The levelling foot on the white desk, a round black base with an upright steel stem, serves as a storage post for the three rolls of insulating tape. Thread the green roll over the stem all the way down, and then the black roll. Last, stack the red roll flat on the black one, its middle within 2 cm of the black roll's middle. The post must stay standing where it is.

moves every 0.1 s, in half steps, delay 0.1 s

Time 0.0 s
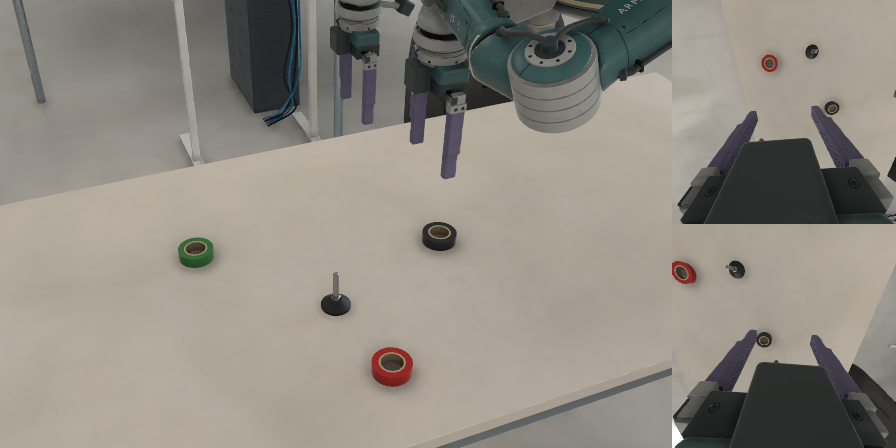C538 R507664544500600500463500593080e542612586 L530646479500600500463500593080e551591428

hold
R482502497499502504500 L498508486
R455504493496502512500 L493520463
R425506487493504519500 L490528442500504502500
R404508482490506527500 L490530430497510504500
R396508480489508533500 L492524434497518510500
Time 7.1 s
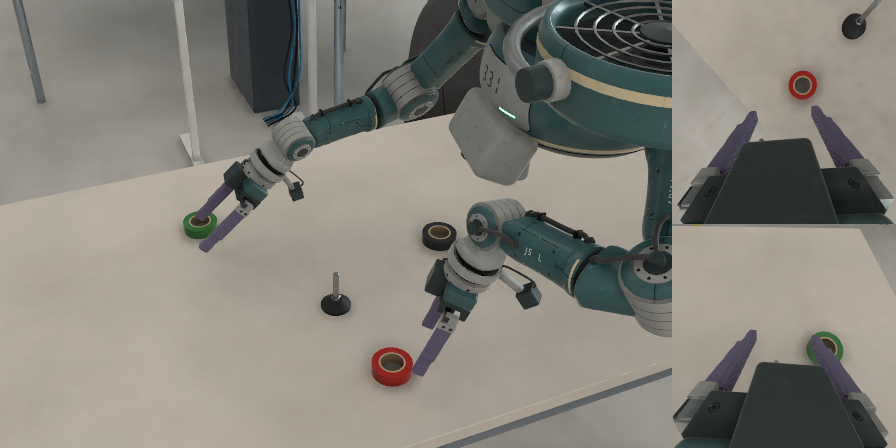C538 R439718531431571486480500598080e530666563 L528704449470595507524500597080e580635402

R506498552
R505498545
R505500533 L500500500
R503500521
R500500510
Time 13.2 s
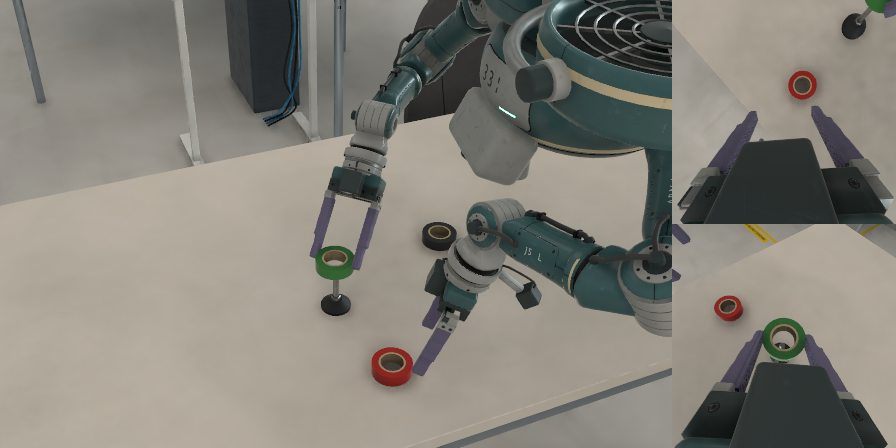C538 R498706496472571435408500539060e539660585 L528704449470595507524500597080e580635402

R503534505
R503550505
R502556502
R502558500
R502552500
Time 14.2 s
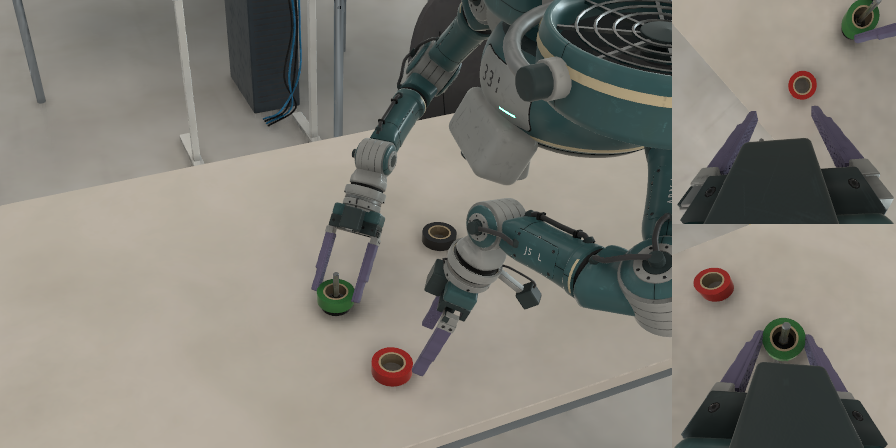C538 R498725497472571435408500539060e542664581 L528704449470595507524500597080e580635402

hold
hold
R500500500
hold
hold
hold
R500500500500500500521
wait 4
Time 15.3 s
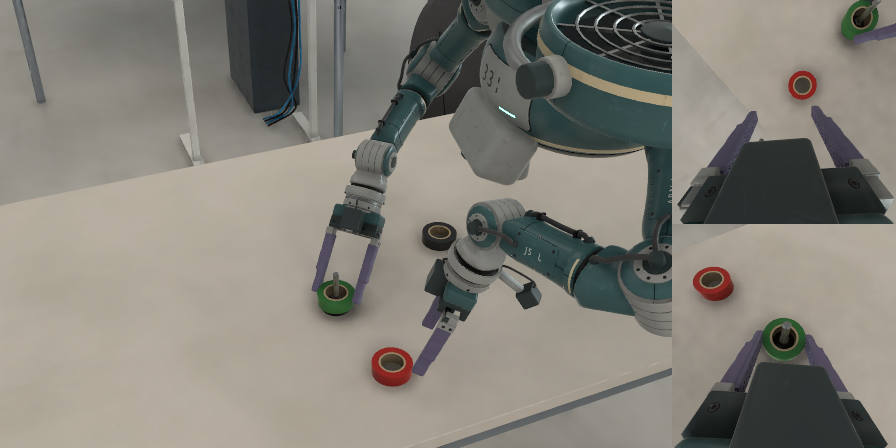C538 R498725497472571435408500539064e542664581 L528704449470595507524500597080e580635402

hold
hold
hold
R503494507
R513478524
R526466544500496498500
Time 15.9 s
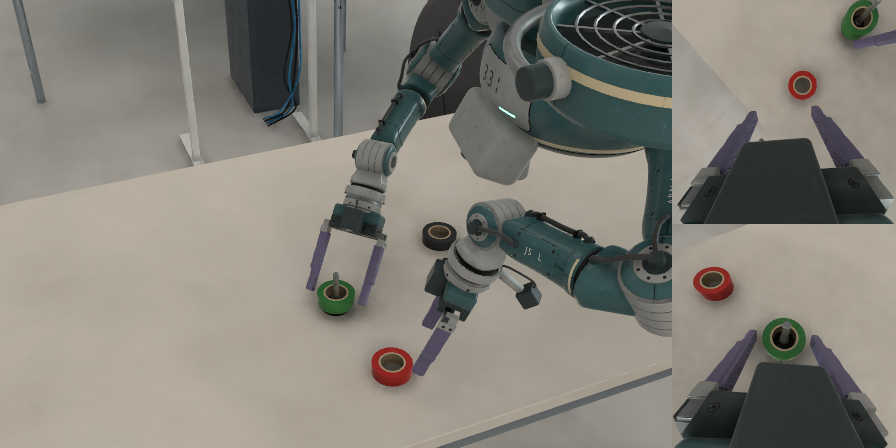C538 R498725497472571435408500539080e542664581 L528704449470595507524500597080e580635402

R538464556502484498500
R546470559504472499500
R551480554504464499500
R549488548504462499500
R548494544506460499500
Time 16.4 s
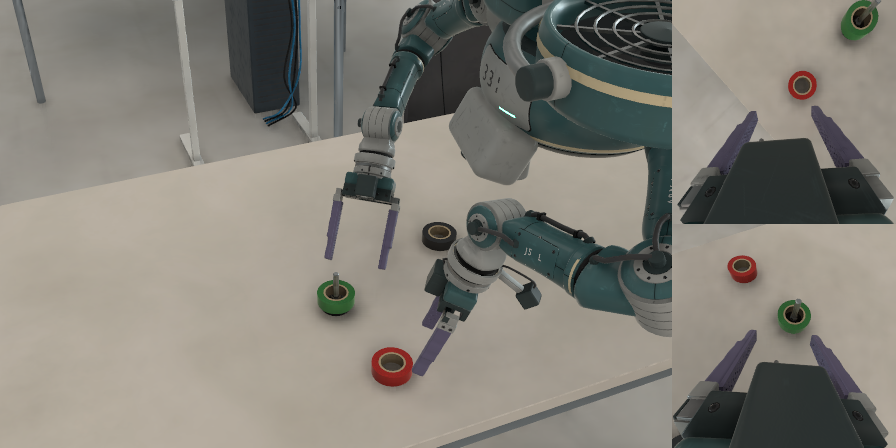C538 R508717510483573433403500524080e539648595 L528704449470595507524500597080e580635402

R546496543506460499500
R545498539506462499500
R545500537506462499500
R545502535504462499500
R545502535504460501500
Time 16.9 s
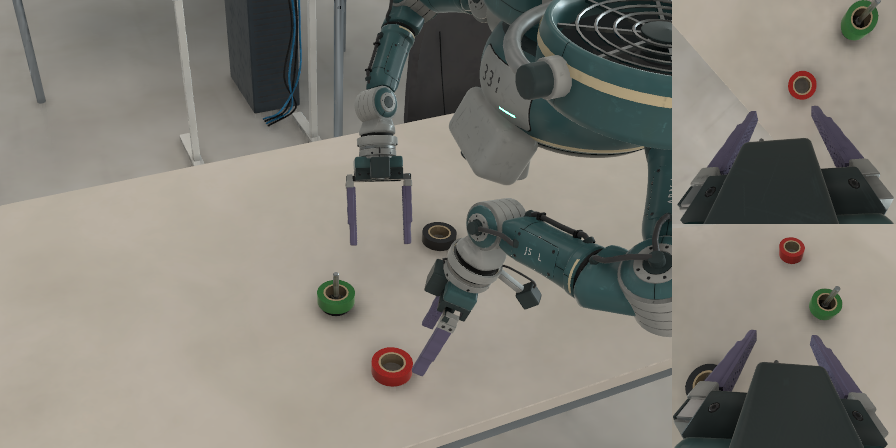C538 R519716521505576435400500491080e535636599 L528704449470595507524500597080e580635402

R545502535504460501500
R547502537506460501500
R547504539506460501500
R549504540506462503500
R550502542506462503500
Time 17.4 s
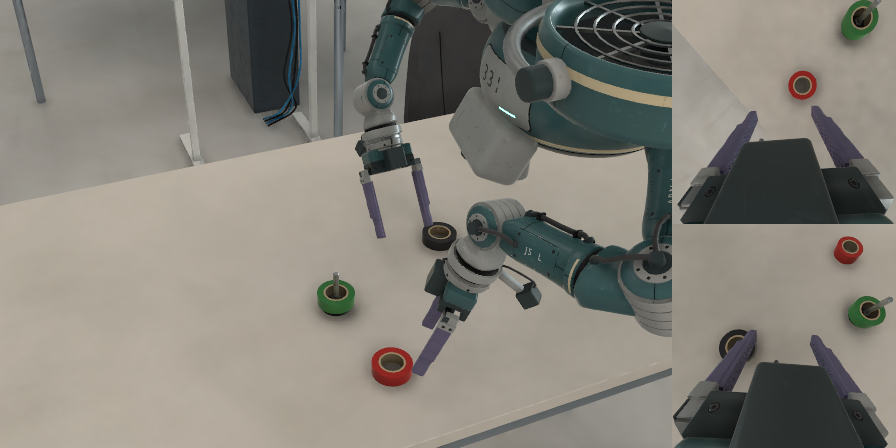C538 R530717531525579444409500458080e536633601 L528704449470595507524500597080e580635402

R552502544506464503500
R547502539504468501500
R540502532504474501500
R527502522502484500500
R516502515502492500500
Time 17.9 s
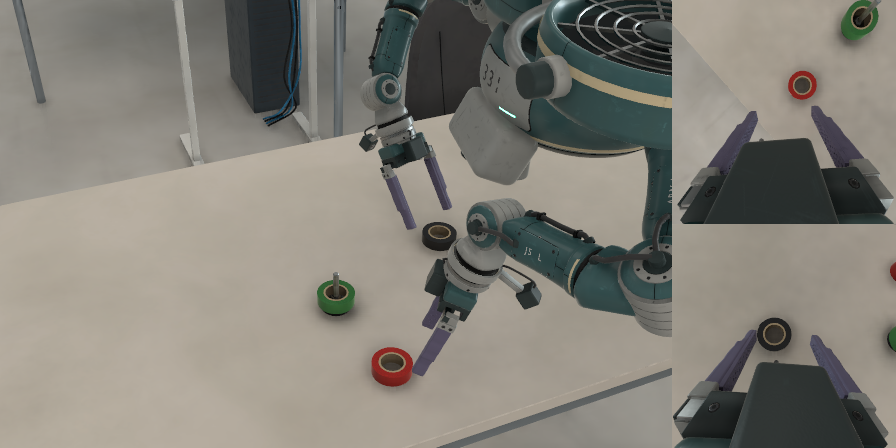C538 R542717542539582457426500433080e536628603 L528704449470595507524500597080e580635402

hold
hold
hold
R505518495
R509536491
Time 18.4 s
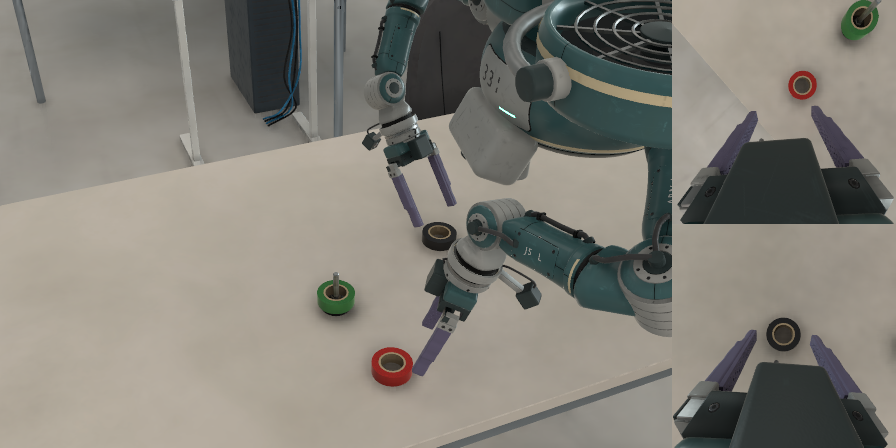C538 R544718543540582459427500431080e536629602 L528704449470595507524500597080e580635402

R512544488
R510542489
R507532493
R505520495
hold
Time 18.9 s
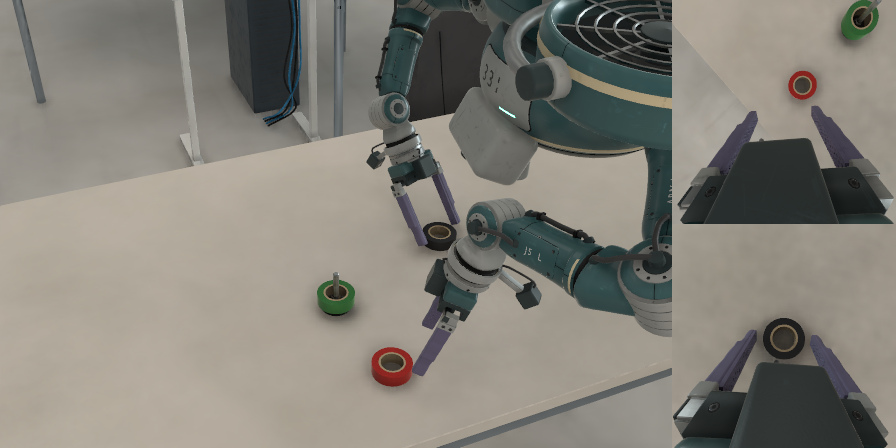C538 R546727541540582459427500431080e537638600 L528704449470595507524500597080e580635402

R500502500
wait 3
R500500500500500500460
R500500500500500500460
R500500500500500500460
R500500500500500500460
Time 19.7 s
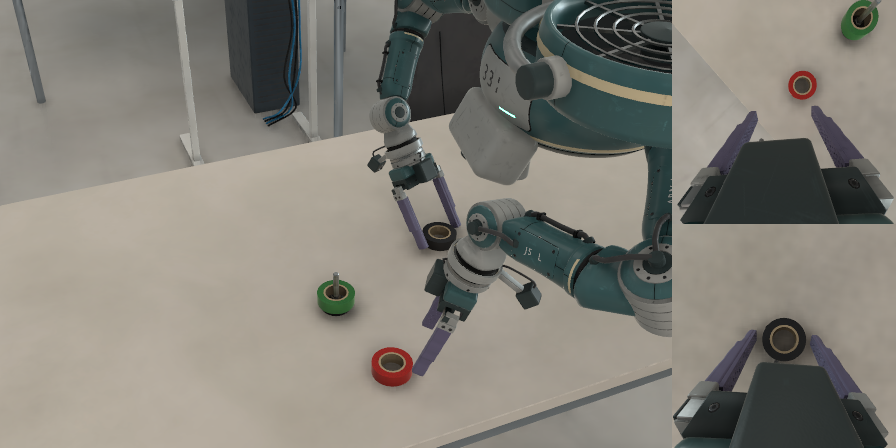C538 R546728541540582459427501431077e538638600 L528704449470595507524500597080e580635402

R500500500500500500460
R500500500500500500490
R500486498500500500490
R498460498500504500490
R484438487500510502500
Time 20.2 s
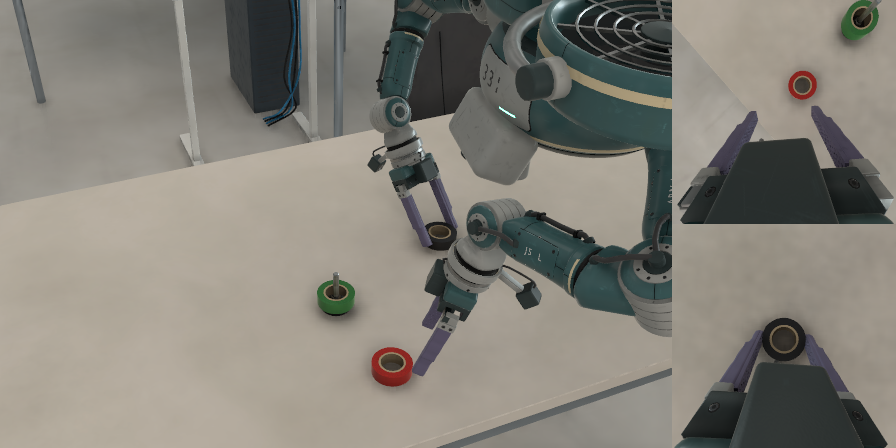C538 R546727540540582459427501431061e537637600 L528704449470595507524500597080e580635402

R460426468498516500500
R440434444498520500500
R425448432498526500500
R418462425498528500500
R416470425500530500500
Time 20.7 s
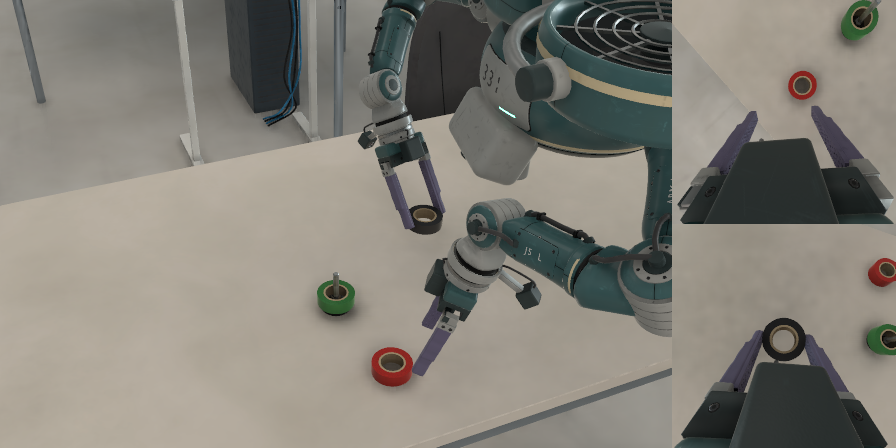C538 R534711529532582452417500445061e534633600 L528704449470595507524500597080e580635402

R412476424500530500500
R412480424500530500500
R412484424500530500500
R413490422500528502500
R420498429500524502500
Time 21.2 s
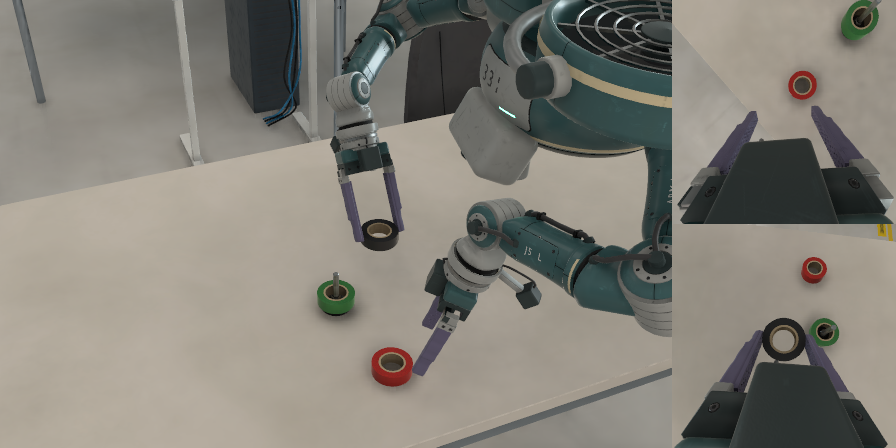C538 R514705511520582447406501465061e528644591 L528704449470595507523500597080e580635402

R432504441500518502500
R450508458500514502500
R469508475
R486504488
R495502495
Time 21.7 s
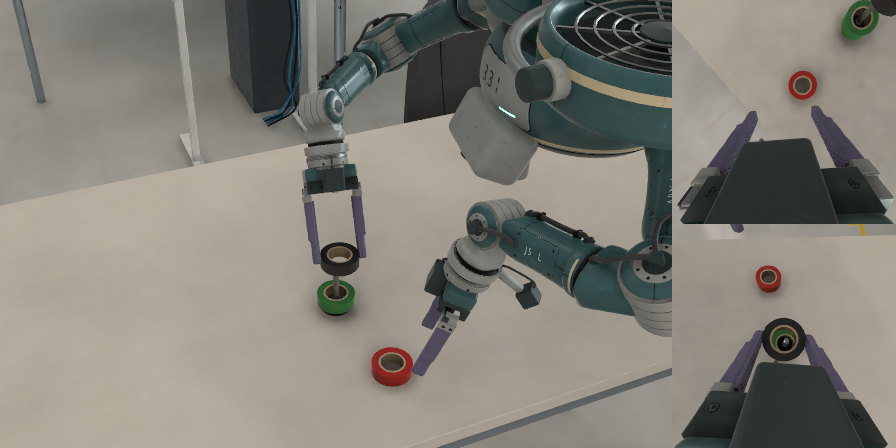C538 R500706497512582444402500479061e522651578 L528704449470595507524500597080e580635402

R498502500500502500500
hold
hold
R500518500
R500536500
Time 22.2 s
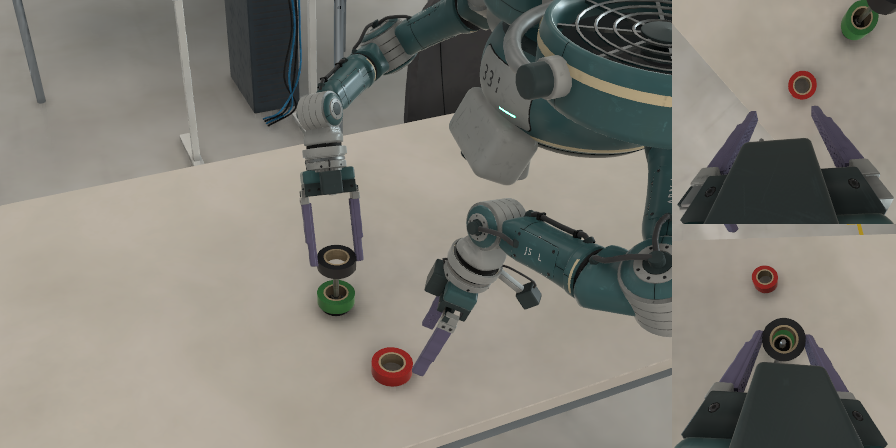C538 R499706497511582444402500480061e522651577 L528704449470595507524500597080e580635402

R502552500
R500554500
R500548502
R500534500
R500520502
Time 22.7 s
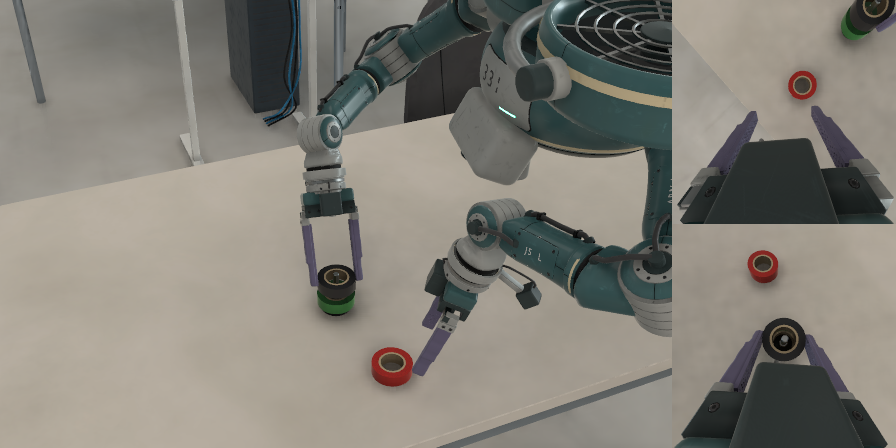C538 R499719497511582444402500480061e524656574 L528704449470595507524500597080e580635402

R500512500
hold
hold
hold
R500500500
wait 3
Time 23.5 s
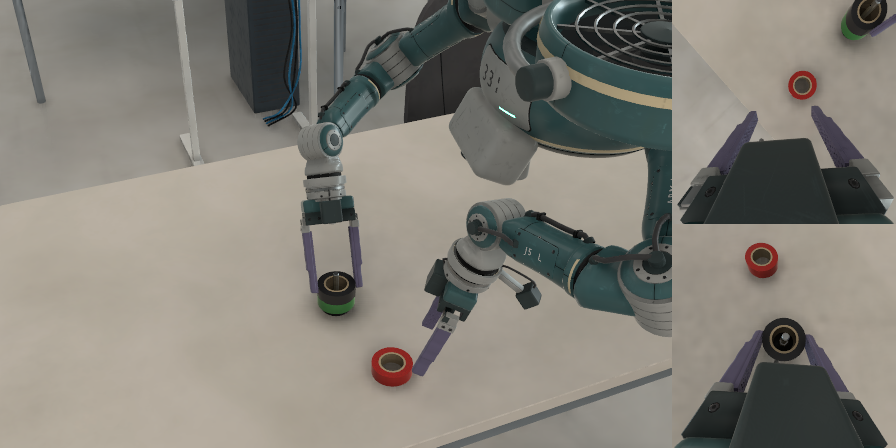C538 R499720497511582444402500480061e524656574 L528704449470595507524500597080e580635402

R500500500500500500519
hold
hold
hold
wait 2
R499496506 L499504504500502502500
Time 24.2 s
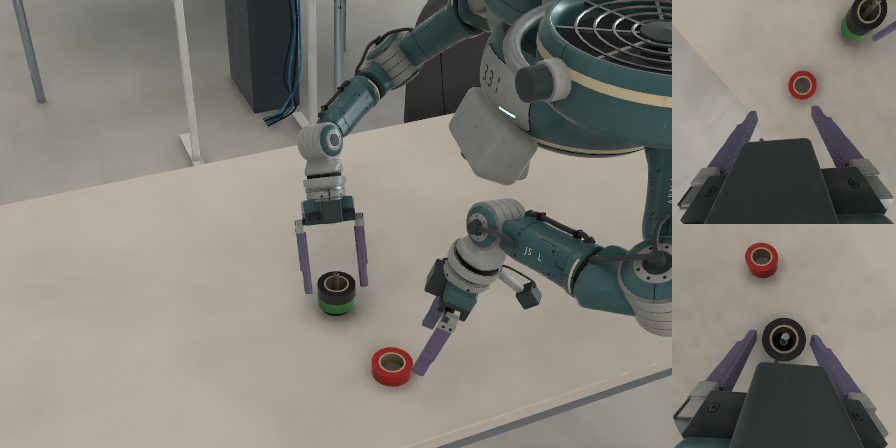C538 R499720497511582444402500480080e524656574 L528704449470595507524500597080e580635402

R496486524 L494514513501506504500
R489474545 L489526523503512509500
R482466568 L483534532506518515500
R474466581 L483536534508522517500
R469472586 L483536534508524517500
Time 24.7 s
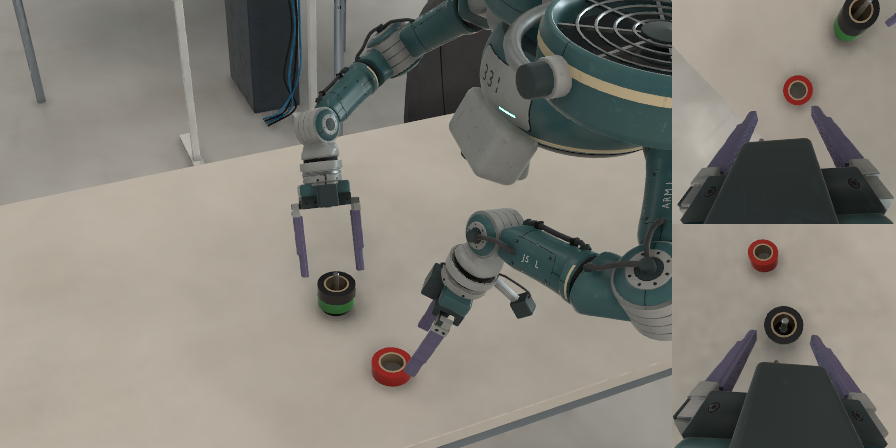C538 R496716505511582444402500481080e524653580 L526709452465593511531500595080e580638404

R466478580 L485532532508522515500
R470486564 L488526527506516513500
R479492545 L491520519505510509500
R488498528 L494514511503508507500
R491498517 L497510508
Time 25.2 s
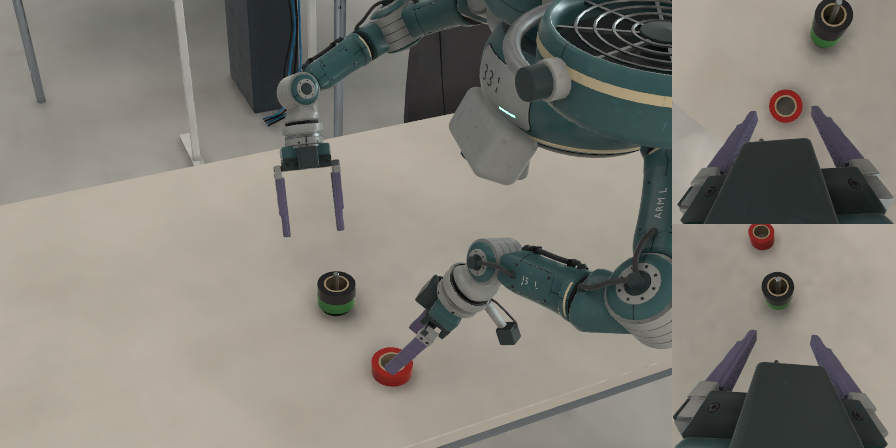C538 R489711523511582444402500480080e526646588 L522717460457587523546500589080e580644406

hold
L500502502
hold
hold
R500500500 L494516501
L489534504
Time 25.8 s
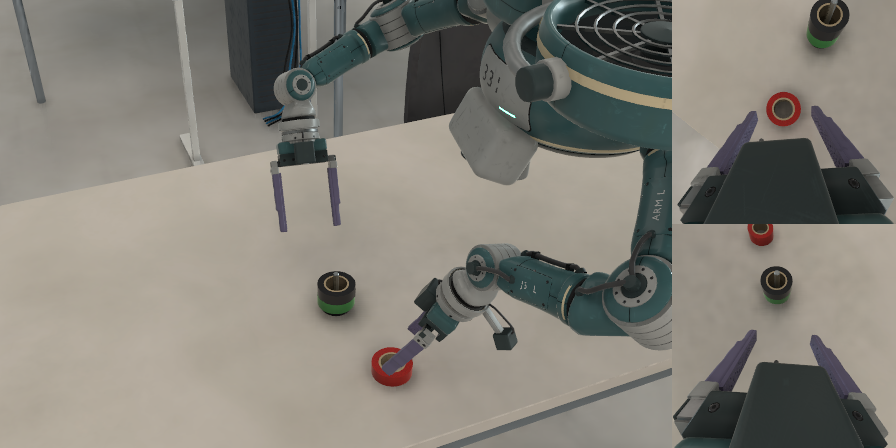C538 R488711525511582444402500480080e526645588 L522718461456587524548500588080e580644406

L487544508
L489542508
L491532505
L494520501
L498510500
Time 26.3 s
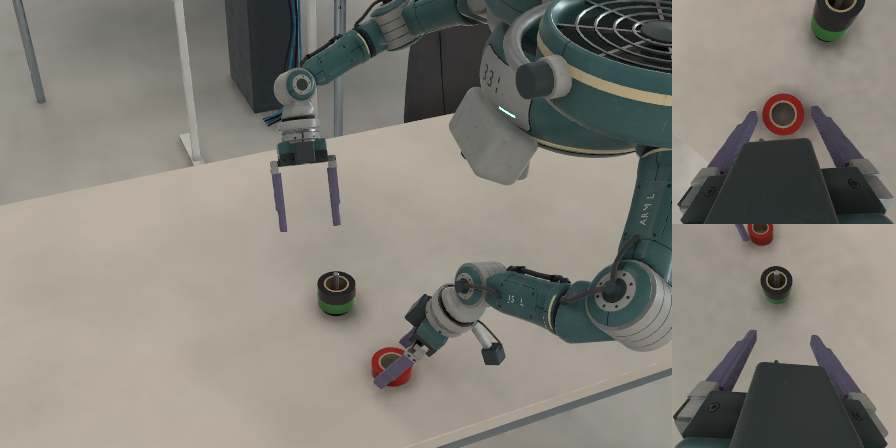C538 R488711525511582444402500480080e526645588 L519727462456587524548500588080e577649411

hold
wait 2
L500500500500500500460
L500500500500500500460
L500500500500500500460
hold
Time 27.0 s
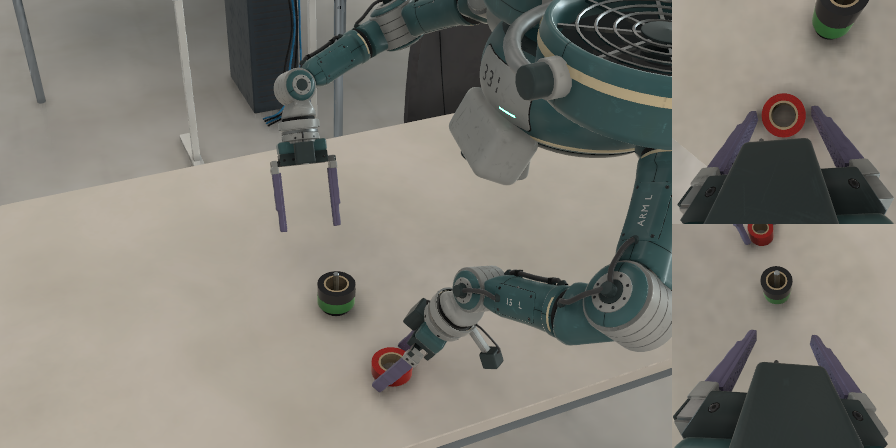C538 R488711525511582444402500480080e526645588 L519728462456587524548500588079e577650411

L500500502500500500460
L500500502500500500460
L500500500500500500490
L500500500500500500490
L500484500500502500490
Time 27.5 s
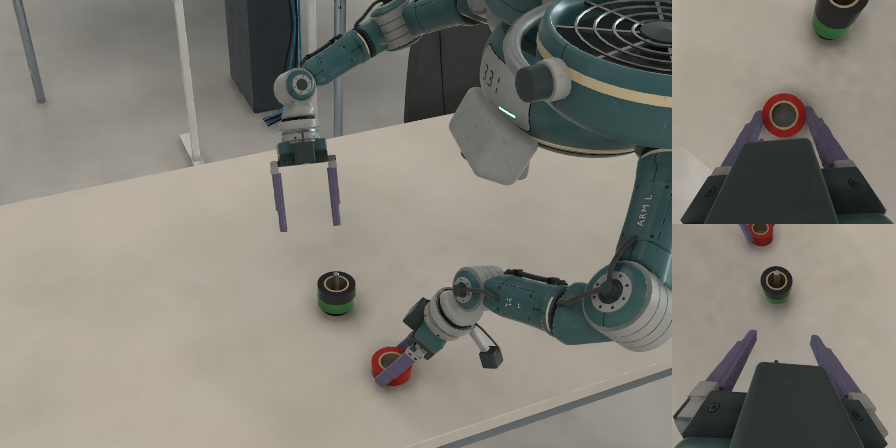C538 R488711525511582444402500480080e526645588 L519728462456587524548500588060e577650411

L498456502500504500500
L489430517500510500500e480462485
L478418541500516500500e456458497
L463420569500522500500
L453436586500526500500
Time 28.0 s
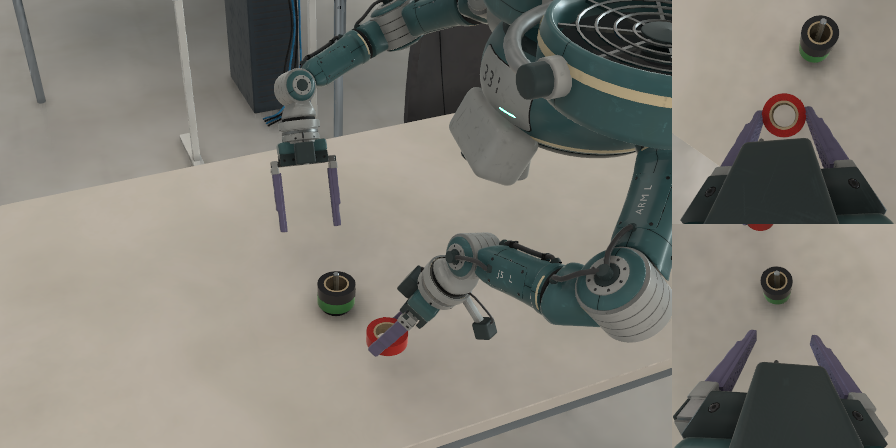C538 R488711525511582444402500480080e526646588 L514712470459587528556500583060e570642410

L447454597500526500500
L446470601500526500500
L449484598502524500500
L453498584502518500500
L464506563502512502500
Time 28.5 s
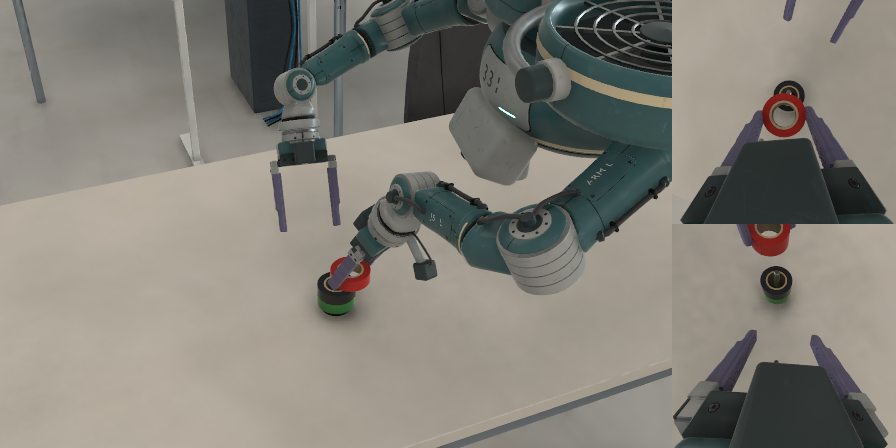C538 R488711525511582444402500480080e526646588 L502705491466587536572500570060e554640423

L478506539500506502500
L489506519
L495504505500502500500
hold
hold
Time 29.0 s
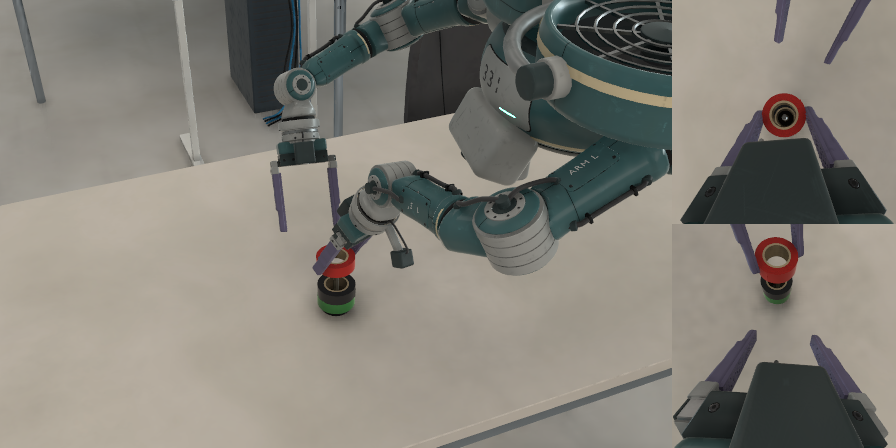C538 R488711525511582444402500480080e526645588 L498707499467587537575500566060e549641432

hold
L502520500
L502538500
L502546500
L500536498e502512510
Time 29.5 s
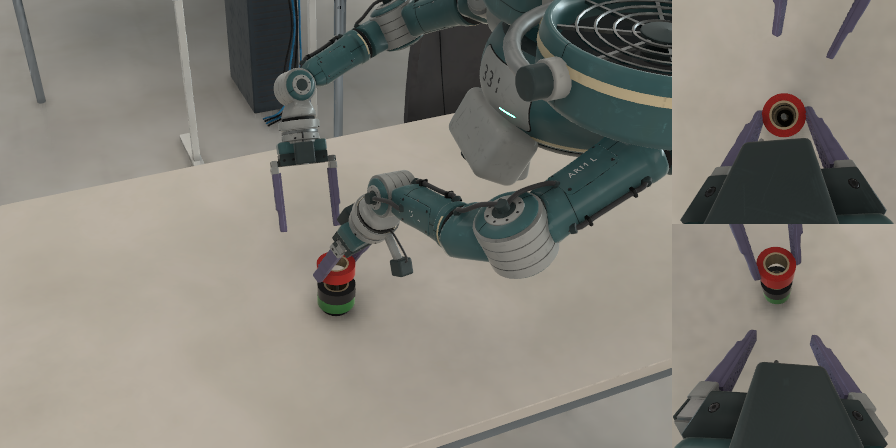C538 R488711525511582444402500480080e526646588 L498711499467587538575500566060e549643433

L500524498
L498514500
hold
L500502500
hold
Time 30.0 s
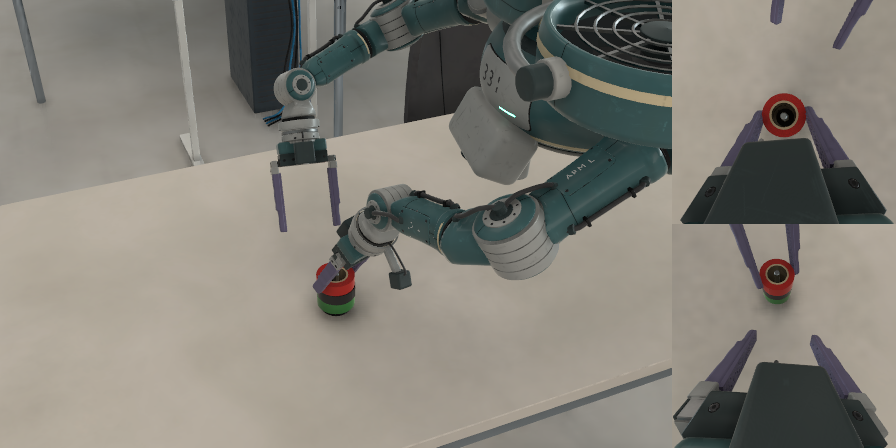C538 R488711525511582444402500480080e526645588 L498716499467587538575500566060e550645435

hold
L502502500500498500520
hold
hold
L500502500
hold
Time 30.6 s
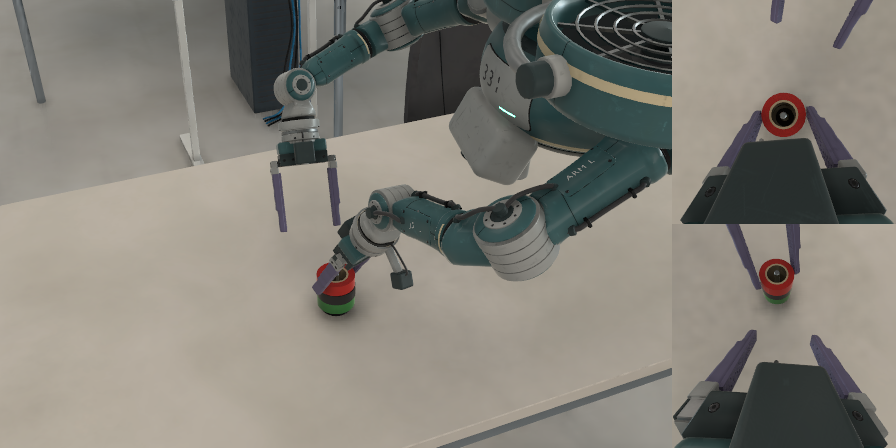C538 R488711525511582444402500480080e526645588 L498716499467587537575500567070e550645435

hold
hold
hold
L507492491
L522478475
L537468453
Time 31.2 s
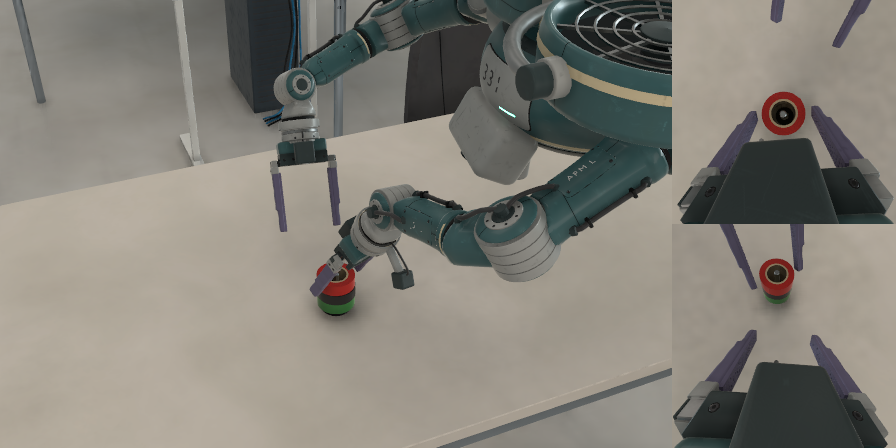C538 R488711525511582444402500480080e526645588 L500714497466586537575500567080e551644432

L554466433
L559472428
L554484435
L541496454
L526500472
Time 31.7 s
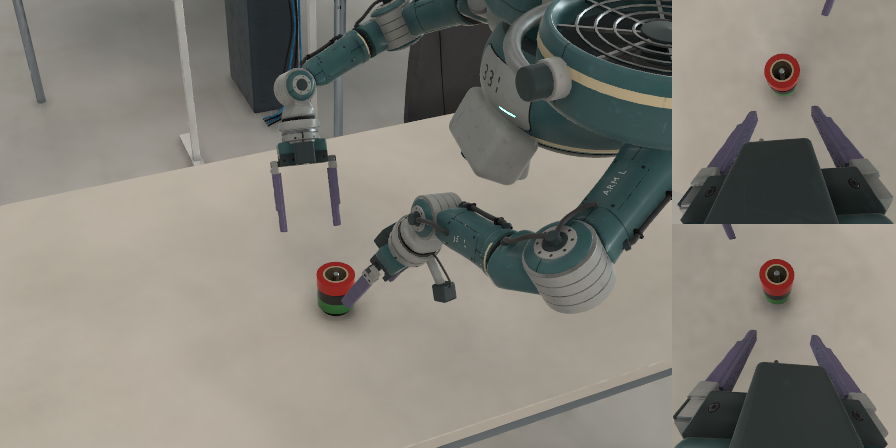C538 R488711525511582444402500480080e526645588 L513709482466586537574500567080e562640415

L514502486
hold
hold
hold
hold
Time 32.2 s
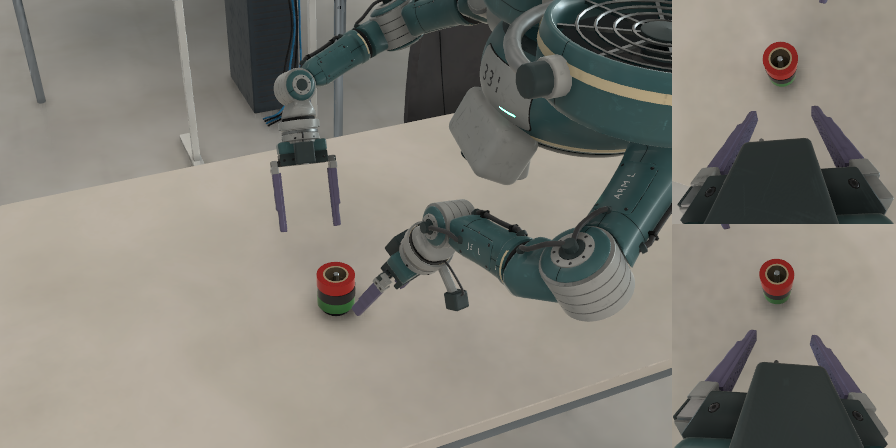C538 R488711525511582444402500480080e526645588 L514709480467586537575500567080e564640413

hold
hold
hold
hold
hold
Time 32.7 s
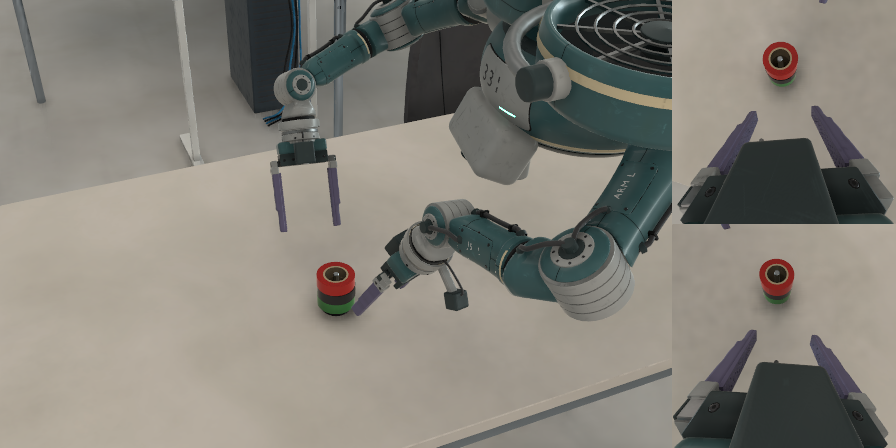C538 R488711525511582444402500480080e526645588 L514709480467586537575500567080e564640413

done
